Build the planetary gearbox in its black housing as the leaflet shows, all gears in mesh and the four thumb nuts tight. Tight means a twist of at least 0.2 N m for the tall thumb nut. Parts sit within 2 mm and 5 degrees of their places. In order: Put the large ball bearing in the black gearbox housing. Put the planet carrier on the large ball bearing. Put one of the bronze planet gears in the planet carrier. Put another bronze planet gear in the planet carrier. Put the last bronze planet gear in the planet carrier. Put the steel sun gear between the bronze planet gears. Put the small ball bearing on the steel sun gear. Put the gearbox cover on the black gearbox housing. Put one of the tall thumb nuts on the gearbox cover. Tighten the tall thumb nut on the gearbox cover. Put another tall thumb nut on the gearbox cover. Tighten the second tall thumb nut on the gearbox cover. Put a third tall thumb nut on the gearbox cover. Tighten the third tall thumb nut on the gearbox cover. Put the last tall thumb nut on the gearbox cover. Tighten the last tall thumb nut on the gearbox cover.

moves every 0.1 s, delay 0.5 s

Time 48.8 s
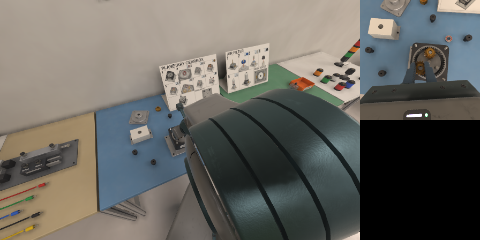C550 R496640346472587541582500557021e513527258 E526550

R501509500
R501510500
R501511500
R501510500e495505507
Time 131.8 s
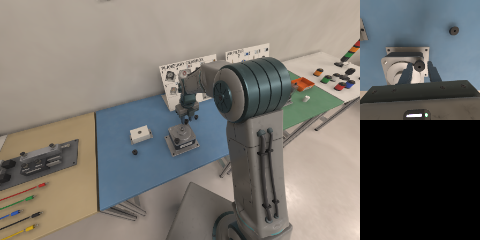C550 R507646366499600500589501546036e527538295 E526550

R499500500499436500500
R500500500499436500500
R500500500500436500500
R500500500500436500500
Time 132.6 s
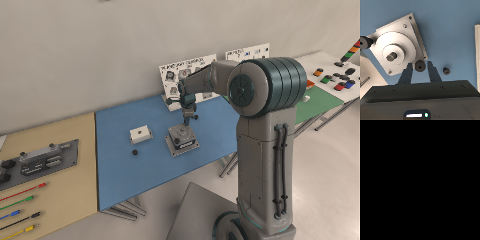C550 R507646366500600500476500597036e535539298 E526550

R500500500499436500500e520506508
R501500500499436500500
R501500500500436500500
R500500500500436500500
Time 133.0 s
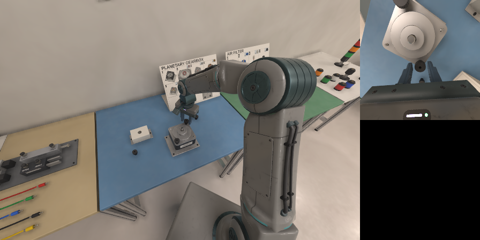C550 R507646366500600500409500542036e541540300 E526550

R499500500500436499500
R500500500500436499500e521511510
R500500499500436500500
R500500500499436500500
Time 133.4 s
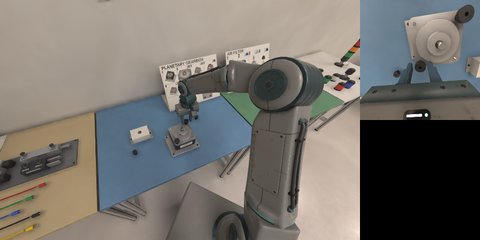C550 R507646366500600500411500455036e549542303 E526550

R500500500499436500500
R499500500500436500500
R500500500500436500500
R500500500500436499500e519519511
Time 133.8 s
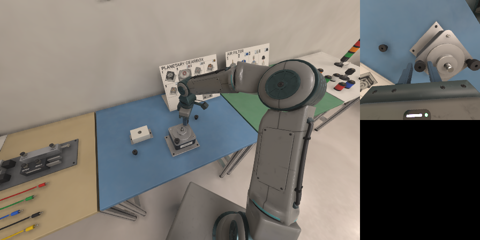C550 R507646366500600500479500402036e556545306 E526550

R500500501500436499500
R501500500499436500500
R500500500499436500500
R500501500500436500500
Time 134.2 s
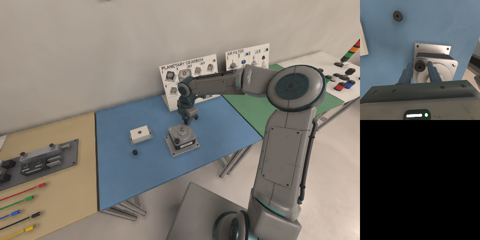C550 R507646366500600500563500423036e564550310 E526550

R500501500500436500500e515522510
R500500499500440500500
R500500500500461500500
hold
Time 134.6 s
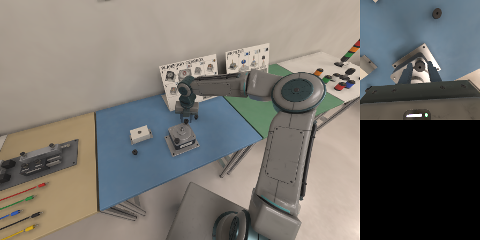C550 R507645366500600500600500501036e572558314 E526550

hold
R500500500500500500500
hold
hold
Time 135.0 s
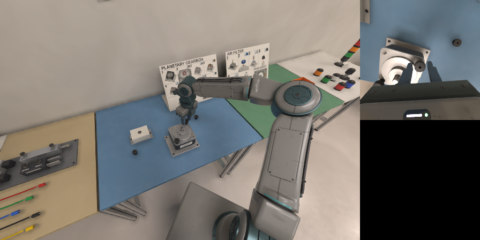C550 R507646366500600500565500576036e578566318 E526550

R500500500500500500464
hold
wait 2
R500500500500514500500
R500500500500537500500
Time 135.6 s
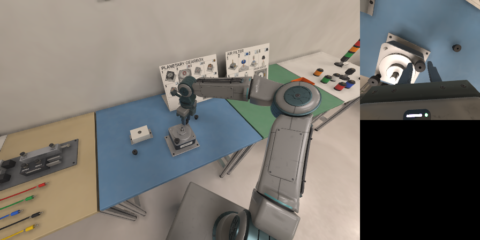C550 R507646366500600500560500580033e578567318 E526550

R500500500500556500500e489483493
R500500500500563500500
R500500500500564500500
R500500499500564500500
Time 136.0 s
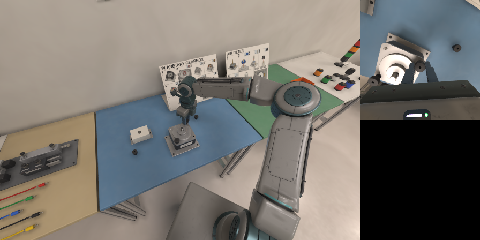C550 R507646366500600500565500576026e578566318 E526550

R500500499501564500500e485482490
R500500499501564500500
R500500499501564500500
R500500499500564501500
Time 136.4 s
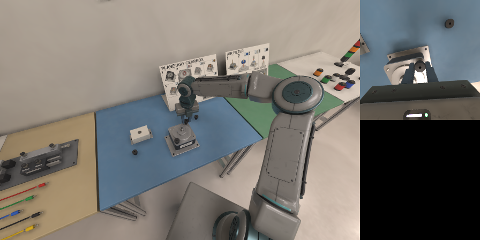C550 R507646366500600500600500504026e573559315 E526550

R500500499501564501500
R500500499501564500500
R500500500500564500500
R500500500500564500500e482489491
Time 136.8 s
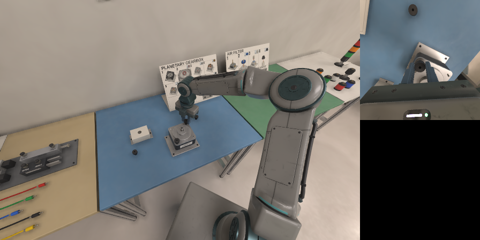C550 R507646366500600500574500432026e568554312 E526550

R500500500501564500500
R500500500501565500500
R500500500501565500500
R501500500501564500500
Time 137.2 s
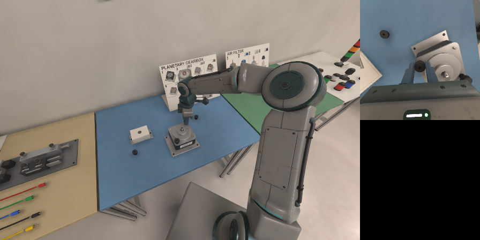C550 R507646366500600500482500402026e558546307 E526550

R501500500500564500500
R501500499500564500500e484495493
R501500499500564500500
R501500499500564500500
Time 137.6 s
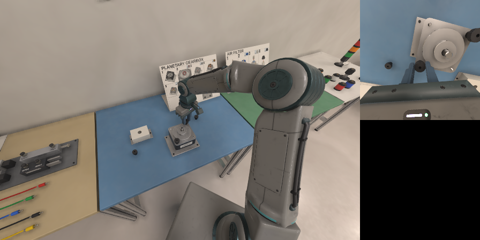C550 R507646366500600500417500444026e552543304 E526550

R501500499500564500500
R501500499500564500500
R501500499500564499500
R501500499500564499500
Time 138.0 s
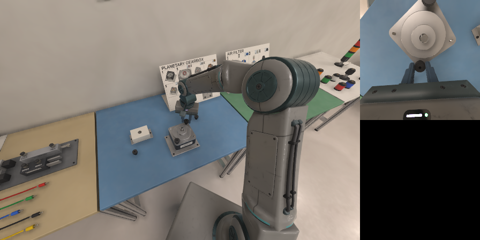C550 R507646366500600500404500529026e544540301 E526550

R501500499500564499500e486498495
R501500499500564500500
R501500499500564500500
R501500499500564499500
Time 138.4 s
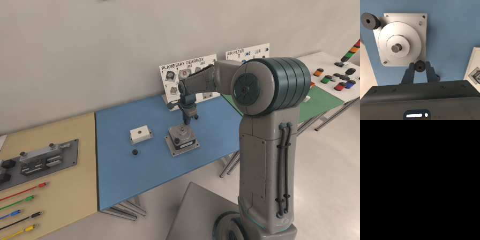C550 R507646366499600500463500593026e537539299 E526550

R501500499500551499500
R501500499500527499500
hold
hold
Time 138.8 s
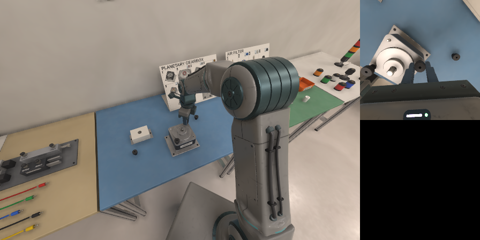C550 R507646366499600500549501587026e531538297 E526550

hold
R501500499500500499512
hold
hold
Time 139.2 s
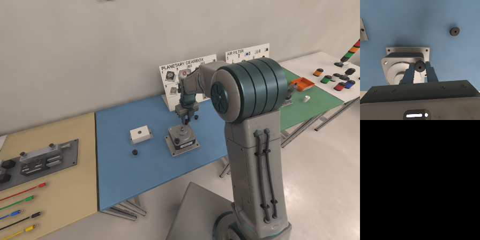C550 R507646366499600500589501546026e526538295 E526550

hold
R500499500500486500500
R500499500500462500500
R501500500500444500500
R501500500500437500500
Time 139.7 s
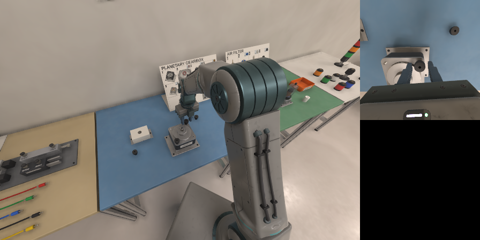C550 R507646366500600500589500546038e526538295 E526550

R500500500499436500500
R500500500499436500500
R500500500499436500500
R500500500500436500500
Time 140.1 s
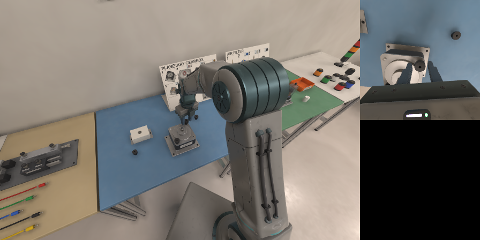C550 R507646366500600500576500564038e527538295 E526550

R500500500500436500500
R500500500500436500500
R500500500499436500500
R500500500499436500500
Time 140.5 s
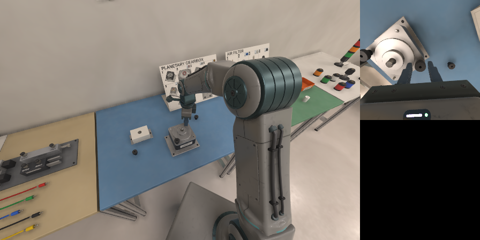C550 R507646366500600500498500600038e533538297 E526550

R500500500499436500500
R500500500500436500500e520506507
R500500499500436500500
R500501500500436500500
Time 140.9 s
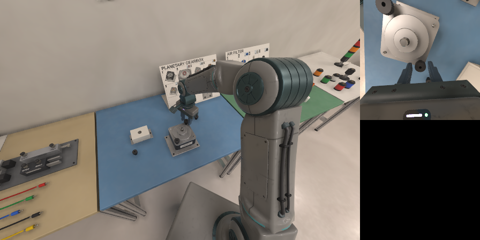C550 R507646366500600500421500561038e539539299 E526550

R500500500500436500500
R500500500499436499500
R501500500499436499500
R500500500500436500500e522513510
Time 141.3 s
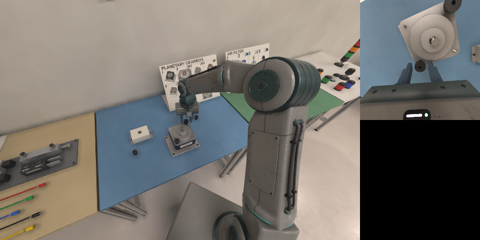C550 R507646366500600500403500476038e547541302 E526550

R500500500500436500500
R500500500500436500500
R499500500500436500500
R500500500499436500500
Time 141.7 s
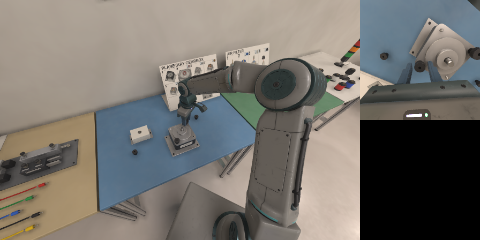C550 R507646366500600500458500409038e554544305 E526550

R500500500499436500500e520518512
R500500500500436500500
R500500500500436500500
R500500500500436499500e516521510
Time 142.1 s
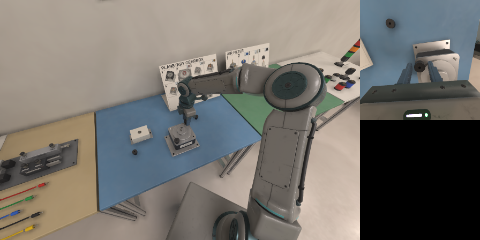C550 R507646366500600500544500410038e562549309 E526550

R500501500500436499500
R500501500500436500500
R500500500500450500500
R500500500500473500500
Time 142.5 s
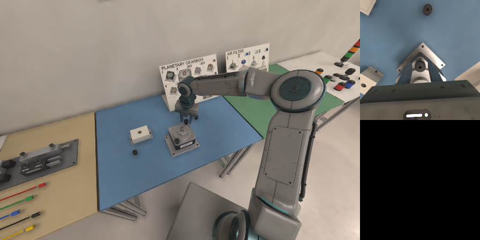C550 R507646366500600500598500479038e570556313 E526550

hold
hold
hold
R500500500500501500462
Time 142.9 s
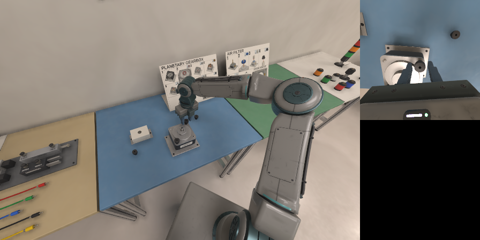C550 R507646366500600500571500571038e577565318 E526550

hold
hold
hold
R500500500500504500500
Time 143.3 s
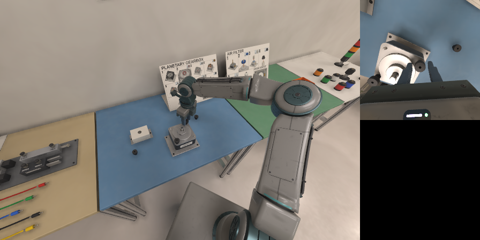C550 R507646366500600500560500580038e578566318 E526550

R500500500500524500500e496495498
R500500500500548500500
R500500500500561501500
R500500500500564501500
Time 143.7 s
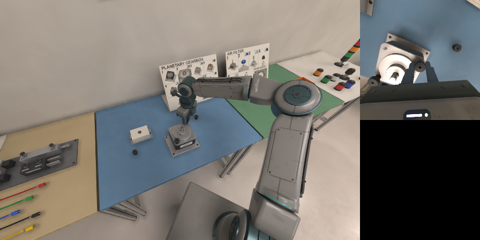C550 R507646366500600500561500579026e577566318 E526550

R500500500500564500500
R500500500500564500500e484482491
R500500500501564500500
R500500500501564500500
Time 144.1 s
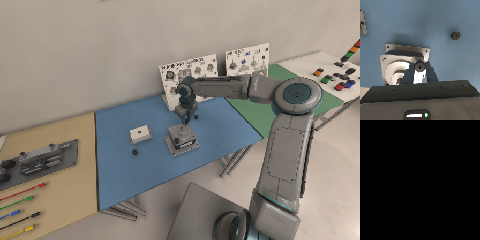C550 R507646366500600500589500546026e576563317 E526550

R500500500501564500500
R500500500500564500500
R501500500500564500500e483487491
R501500499501564500500
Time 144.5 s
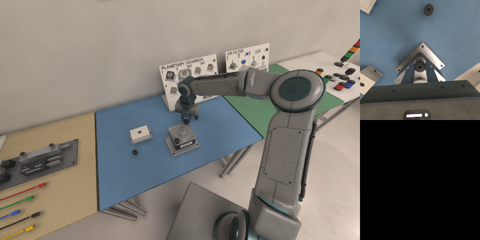C550 R507646366500600500592500460026e569555313 E526550

R501500499501564500500
R501500499501564500500
R501500499501564500500
R501500499500564500500
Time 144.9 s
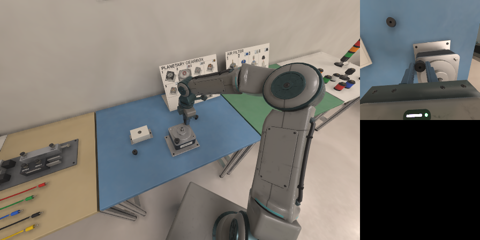C550 R507646366500600500526500403026e561548309 E526550

R501500499500564500500
R501500499500564500500e483495493
R501500499500564499500
R501500499500564500500
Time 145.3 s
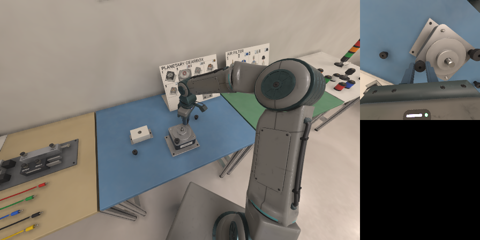C550 R507646366500600500441500419026e554544305 E526550

R501500499500564500500
R501500499500564500500
R501500499500564500500
R501500499500564500500
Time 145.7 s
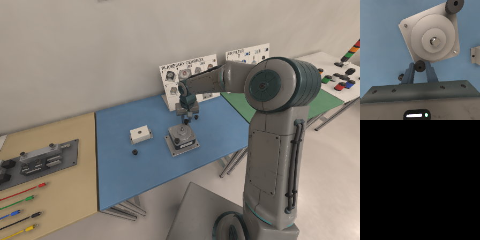C550 R507646366500600500400500495026e546541302 E526550

R501499499500564499500
R501499499500564499500e486498495
R501499499500564500500
R501499499500564500500
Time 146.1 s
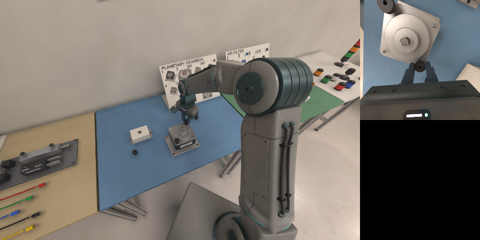C550 R507646366500600500434500575026e539539299 E526550

R501499499500564499500
R501499499500560499500
R501499499500540499500
hold
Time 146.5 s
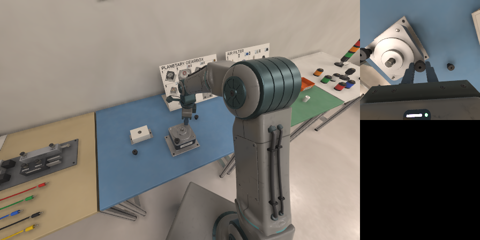C550 R507646366500600500517500598026e532539297 E526550

hold
hold
R501499499500500499511
hold
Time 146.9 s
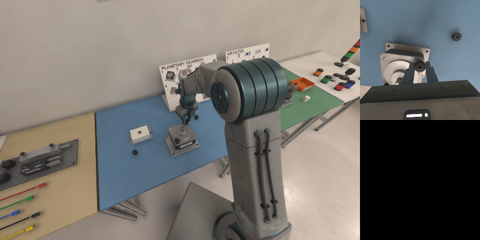C550 R507646366499600500586501552026e526538295 E526550

hold
R500500500500499500500
R500500500500486500500
R500500500500462500500
R500500500500443500500
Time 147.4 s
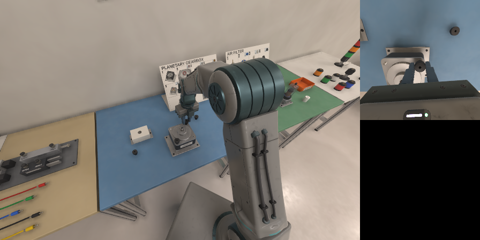C550 R507646366500600500589500545037e525538295 E526550

R500500500500437500500
R500500500500436500500
R500500500499436500500
R500500500499436500500
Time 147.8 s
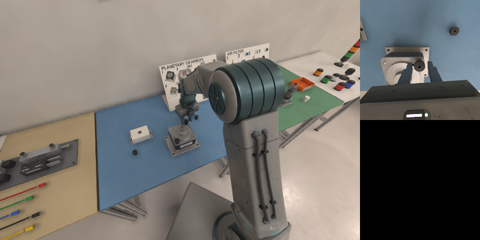C550 R507646366500600500586500551037e525538295 E526550

R500500500499436500500
R500500499500436500500
R500500500500436500500
R501500500500435500500
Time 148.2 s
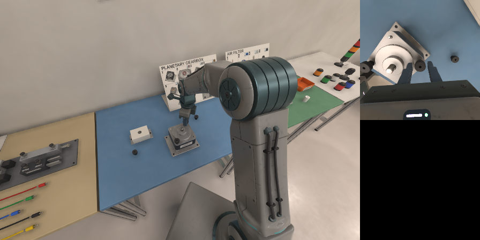C550 R507646366500600500520500598037e531538296 E526550

R500500500499435500500
R500500500499436500500
R500500500500436500500
R501500500500436500500e520506508
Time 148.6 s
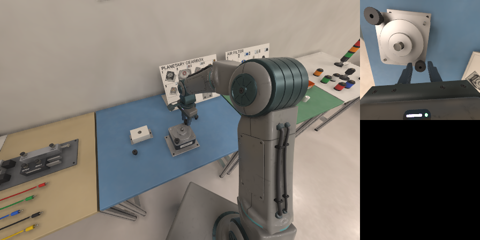C550 R507646366500600500436500577037e537539299 E526550

R500500500500436499500
R500500501500436499500
R499500500499436500500
R500500499499436500500
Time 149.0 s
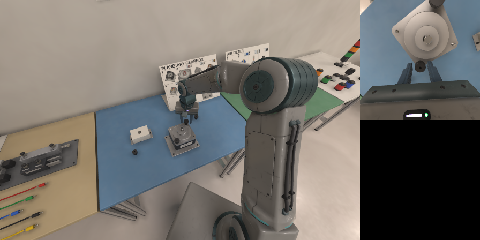C550 R507646366500600500400500498037e544540301 E526550

R501500500500436500500e522512509
R500500500500436500500
R500501500500436500500
R500500500500436500500
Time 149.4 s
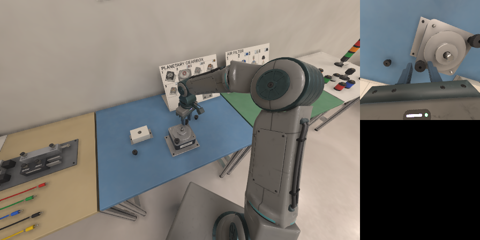C550 R507646366500600500439501420037e551543304 E526550

R500500500500436499500
R500500500500436499500
R500501500499436500500e520520512
R500500500499436500500
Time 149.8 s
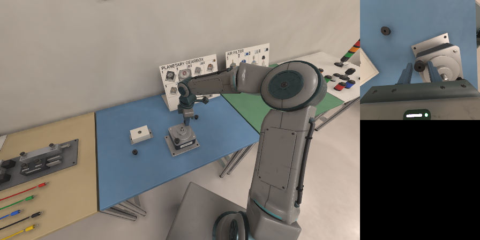C550 R507646366500600500524500403037e560547308 E526550

R501500501500436500500
R499500500500449500500
R500500499500473500500
hold
